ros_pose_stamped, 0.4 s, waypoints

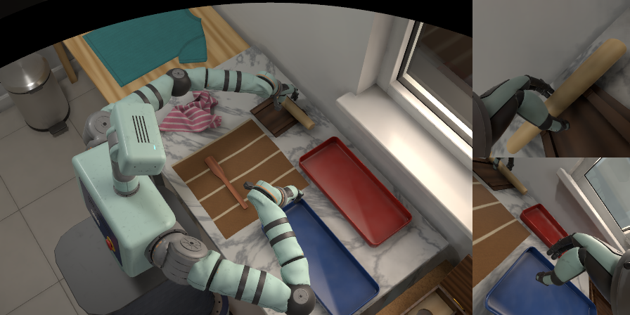R 446 -191 137, 0 0 -100, 100 1 0, 38, tips 13 14 105, 18 65 106, 3 65 105. L 717 173 31, 0 0 -100, -100 -8 0, 58, tips 13 -4 105, 20 -75 105, 6 -74 106. Base. Camera -51 -762 1694, 25 44 -86, 83 -56 -4
right_pose: {position: {x: 0.4456, y: -0.1905, z: 0.1368}, orientation: {x: 0.705, y: 0.709, z: -0.001, w: 0.001}}
right_gripper: {position: 0.0383}
right_thumb: {thumb_x: 0.0126, thumb_y: 0.0137, thumb_z: 0.1046}
right_index: {index_x: 0.0177, index_y: 0.0646, index_z: 0.1056}
right_middle: {middle_x: 0.0034, middle_y: 0.0648, middle_z: 0.1052}
left_pose: {position: {x: 0.7175, y: 0.1730, z: 0.0314}, orientation: {x: -0.735, y: 0.678, z: 0.000, w: 0.002}}
left_gripper: {position: 0.0578}
left_thumb: {thumb_x: 0.0127, thumb_y: -0.0042, thumb_z: 0.1045}
left_index: {index_x: 0.0196, index_y: -0.0749, index_z: 0.1050}
left_middle: {middle_x: 0.0056, middle_y: -0.0743, middle_z: 0.1057}
base: {forward: 0.0000, left: 0.0000, turn_left: 0.000}

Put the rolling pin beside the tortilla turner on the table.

right_pose: {position: {x: 0.4455, y: -0.1905, z: 0.1368}, orientation: {x: 0.705, y: 0.709, z: -0.001, w: 0.001}}
right_gripper: {position: 0.0381}
right_thumb: {thumb_x: 0.0127, thumb_y: 0.0138, thumb_z: 0.1046}
right_index: {index_x: 0.0177, index_y: 0.0648, index_z: 0.1056}
right_middle: {middle_x: 0.0034, middle_y: 0.0643, middle_z: 0.1054}
left_pose: {position: {x: 0.7172, y: 0.1727, z: 0.0314}, orientation: {x: -0.735, y: 0.678, z: 0.000, w: 0.001}}
left_gripper: {position: 0.0319}
left_thumb: {thumb_x: 0.0127, thumb_y: -0.0174, thumb_z: 0.1045}
left_index: {index_x: 0.0196, index_y: -0.0599, index_z: 0.1050}
left_middle: {middle_x: 0.0055, middle_y: -0.0604, middle_z: 0.1052}
base: {forward: 0.0000, left: 0.0001, turn_left: 0.000}
